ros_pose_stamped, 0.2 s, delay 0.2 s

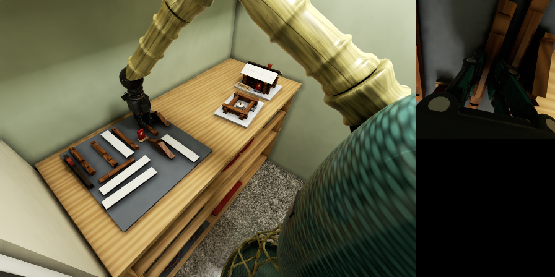R 861 -176 33, 0 0 -100, -22 -97 0, 19. Base. Camera 285 261 639, 33 -61 -73, -87 -50 3
pose: {position: {x: 0.8613, y: -0.1761, z: 0.0333}, orientation: {x: -0.994, y: 0.113, z: 0.002, w: 0.000}}
gripper: {position: 0.0192}
base: {forward: 0.0000, left: 0.0000, turn_left: 0.000}

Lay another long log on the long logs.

pose: {position: {x: 0.8470, y: -0.1937, z: 0.0925}, orientation: {x: -0.989, y: 0.148, z: 0.002, w: -0.001}}
gripper: {position: 0.0115}
base: {forward: 0.0001, left: 0.0000, turn_left: 0.000}
